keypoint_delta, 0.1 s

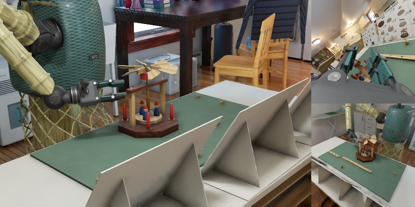R -138 495 1524, 97 -4 22, 16 83 -54, 34. Base. Camera 702, -1 34 94, 100 2 0

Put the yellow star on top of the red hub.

R532501470512559478492535478 B500500500
